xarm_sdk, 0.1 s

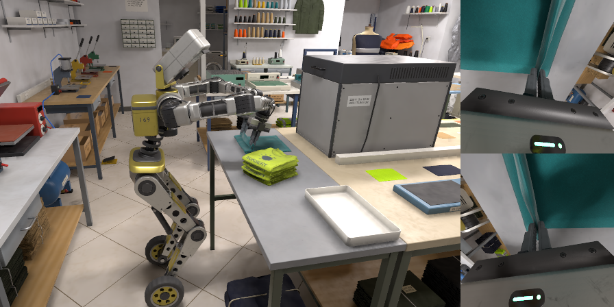R 444 -99 912, -30 0 -96, 96 -2 -30, 7. L 451 96 911, -29 1 -96, -96 2 29, 5. Base. Camera -28 -1519 1457, 23 90 -38, 97 -24 2
right.set_servo_cartesian([443.9, -99.3, 911.8, -162.8, 0.2, 89.1])
right.set_gripper_position(51)
left.set_servo_cartesian([450.9, 95.6, 911.2, 162.9, 0.1, -91.4])
left.set_gripper_position(35)
base.move(0.0, 0.0, 0.0)

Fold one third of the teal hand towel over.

right.set_servo_cartesian([445.2, -99.7, 904.8, -162.8, 0.2, 88.6])
right.set_gripper_position(60)
left.set_servo_cartesian([452.4, 95.5, 905.3, 162.7, 0.1, -91.4])
left.set_gripper_position(16)
